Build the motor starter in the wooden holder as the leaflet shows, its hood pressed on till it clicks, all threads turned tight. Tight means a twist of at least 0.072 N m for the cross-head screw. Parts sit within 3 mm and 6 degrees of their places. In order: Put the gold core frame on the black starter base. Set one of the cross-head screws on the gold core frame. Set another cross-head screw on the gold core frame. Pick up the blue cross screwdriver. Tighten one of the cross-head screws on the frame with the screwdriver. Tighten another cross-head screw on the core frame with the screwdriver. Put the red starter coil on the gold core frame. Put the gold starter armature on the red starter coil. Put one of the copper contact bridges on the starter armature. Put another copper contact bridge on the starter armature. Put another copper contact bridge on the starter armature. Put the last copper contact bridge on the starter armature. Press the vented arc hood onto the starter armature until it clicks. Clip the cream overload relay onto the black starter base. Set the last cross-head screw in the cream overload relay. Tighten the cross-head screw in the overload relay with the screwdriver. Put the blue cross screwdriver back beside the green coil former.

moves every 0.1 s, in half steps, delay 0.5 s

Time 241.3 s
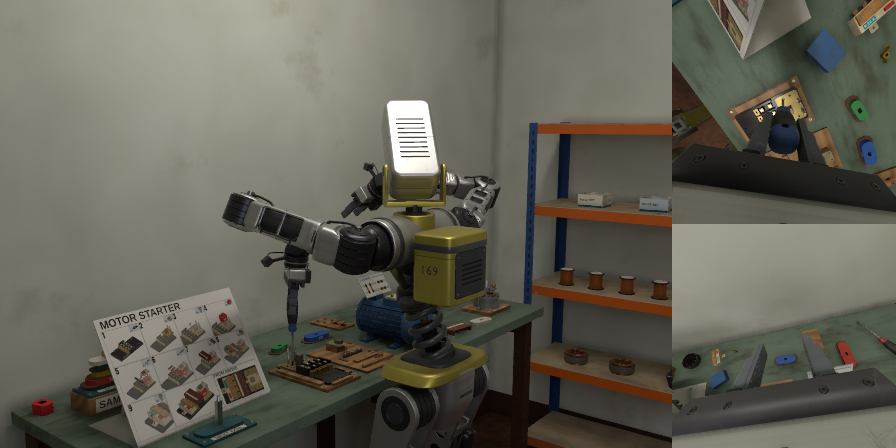C509 R509582811440562551565500576050e612563792 L467641733490599497481501598032e444562673

L502508502498622500500
L502508500500622500500
L502508498500620500500
L502508498500620500500
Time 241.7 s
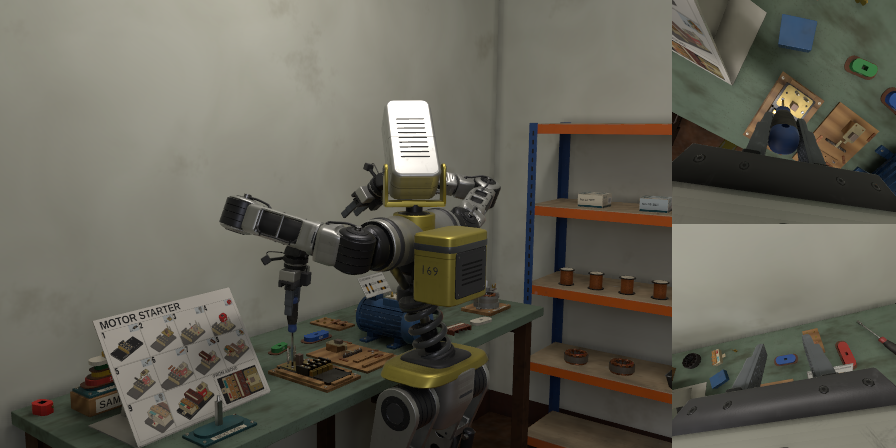C509 R509582811440562551565500576050e612563792 L468642733491599506561501579032e442564669

L502508500498622500500
L500508498498622500500e496514496
L500508498500622500500e498512500
L500508496500620500500
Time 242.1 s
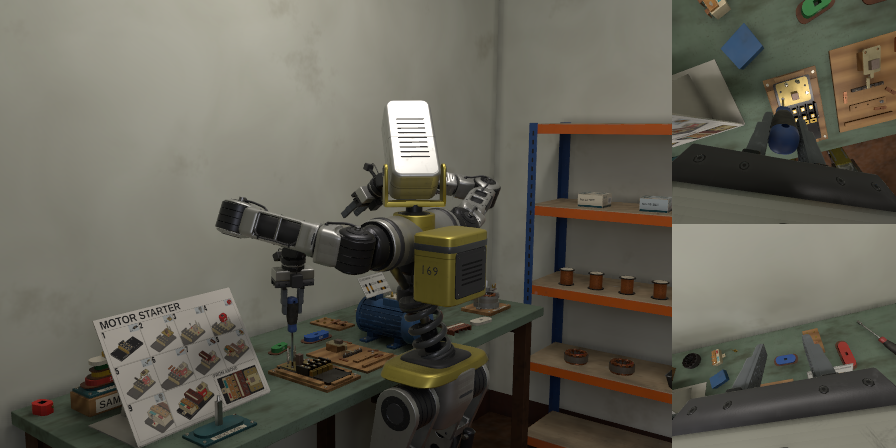C509 R509582811440562551565500576050e612563792 L468642733498599511600501504032e440566665

L500508498500620502500
L500508498500622502500
L500508498500622500500
L498508498500622500500
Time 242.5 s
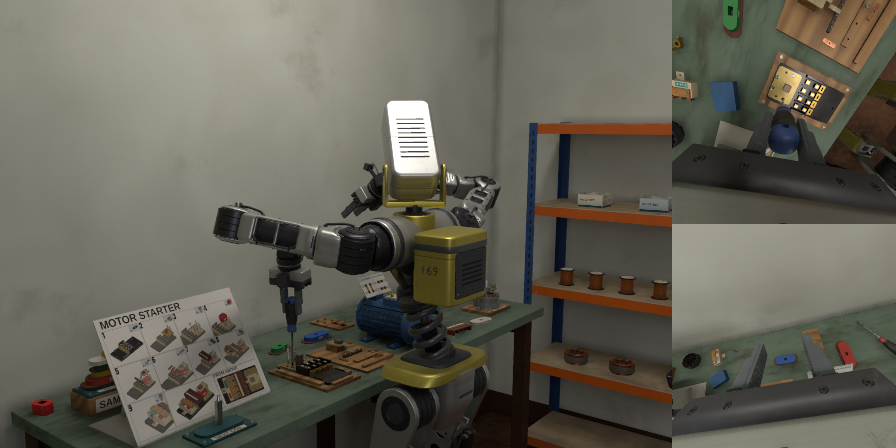C509 R509582811440562551565500576050e612563792 L468642733507599508567501426032e439569664

L498508498502622500500e505508516
L498508498502622500500e507502519
L498508498502622500500
L498508500500620500500
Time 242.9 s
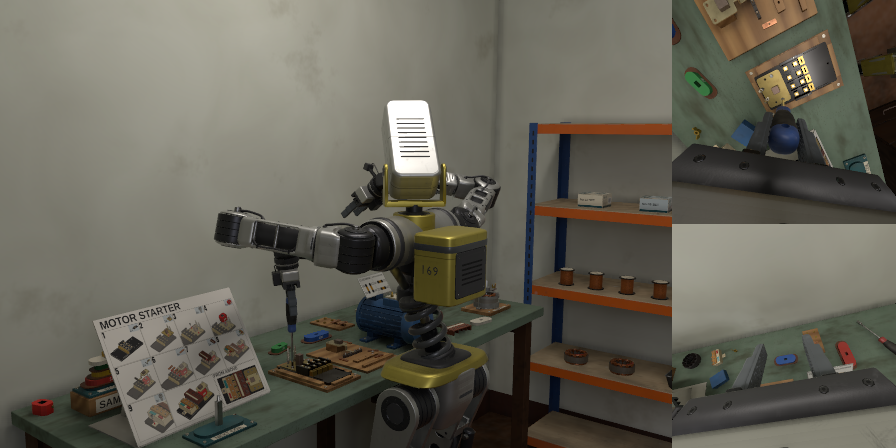C509 R509582811440562551565500576050e612563792 L469642733510599500498501400032e439572666

L498508500500612500500
L498508500502574500500
L500508500502530500500
hold
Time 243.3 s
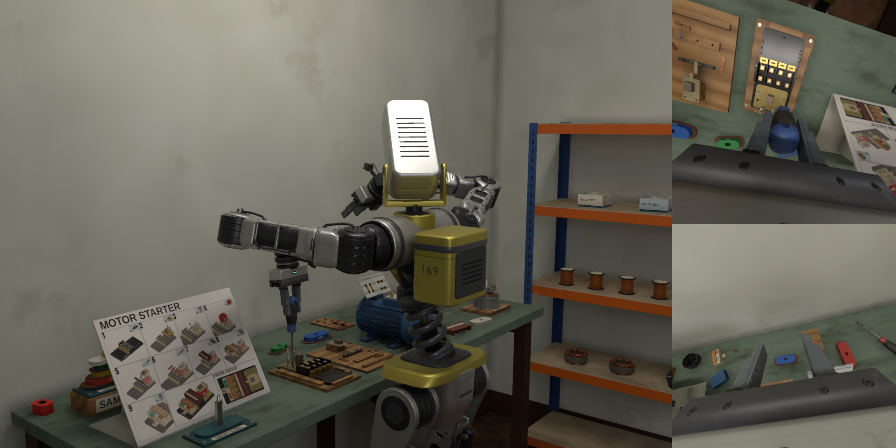C509 R509582811440562551565500576050e612563792 L468642732506599492416501446032e440573670

hold
L498500500502496498500
L500494500502484498500
L500492502502444500500
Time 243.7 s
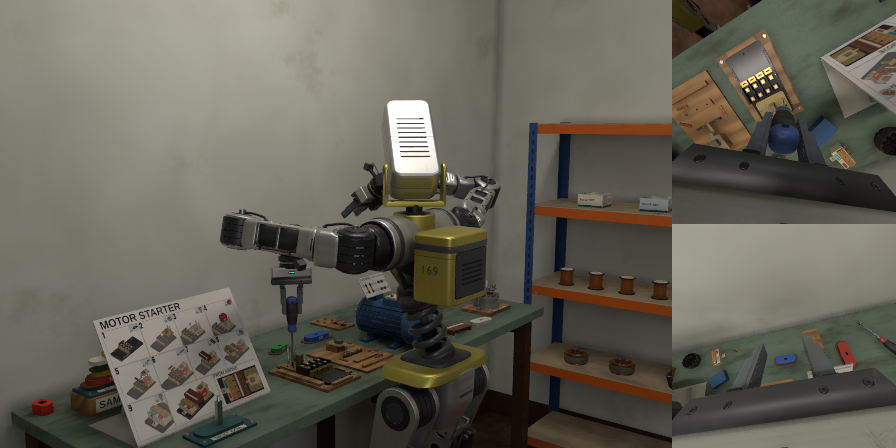C509 R509582811440562551565500576050e612563792 L468642732502599490401500486032e441574672

L502494502500406500500e497490490
L502498502500386500500
L500498502500384500500
L502500500500384498500
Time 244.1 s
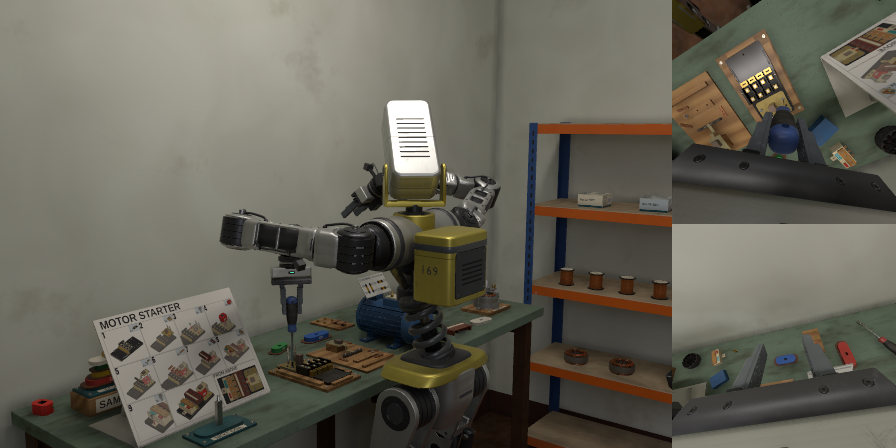C509 R509582811440562551565500576050e612563792 L468641732503600491403501476032e441574671

L502500502500382498500e495492484
L500500502500382500500
L500498502500382500500
L500500502500382500500
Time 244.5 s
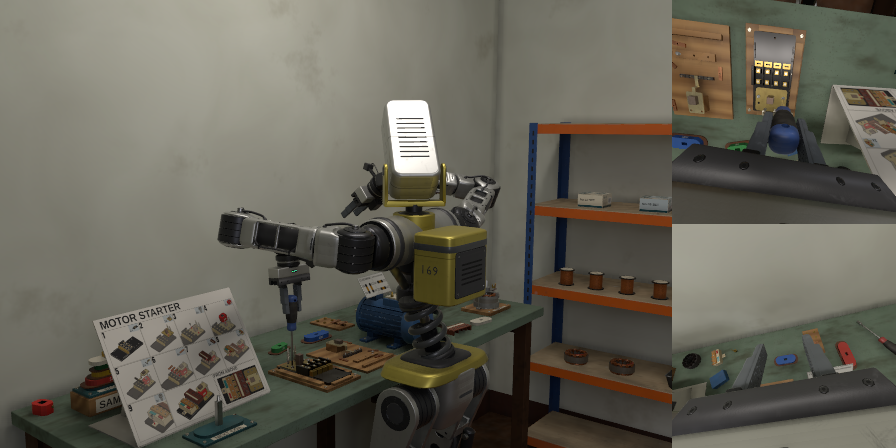C509 R509582811440562551565500576050e612563792 L468641733509600496451501413032e440572668

L498500502500382500500e501480492
L498500502500382500500
L498498500500382500500
L498500500500382500500
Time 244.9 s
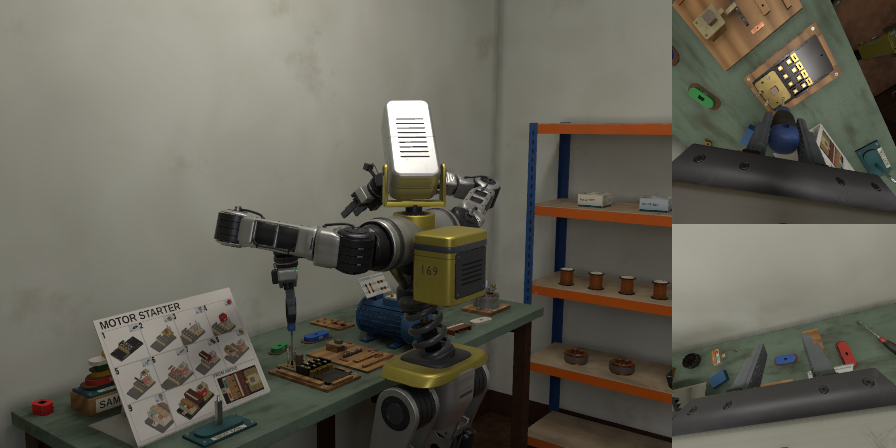C509 R509582811440562551565500576050e612563792 L469641733509599504534501406032e439571665

L498498500500382500500
L500500500500382500500e509480515
L498500500500382500500
L498500500500382500500
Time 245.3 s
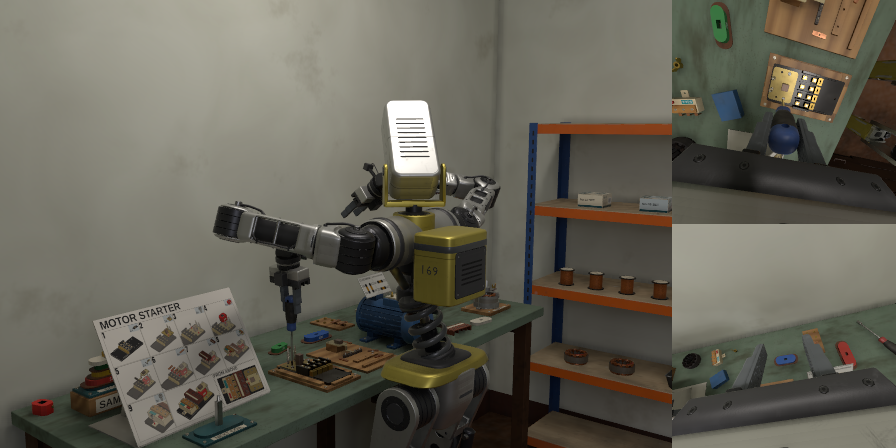C509 R509582811440562551565500576050e612563792 L468641733504599509589501455032e439567664

L498500498500382500500
L498498498500382500500e512484521
L500498498500382500500
L500500498500382500500
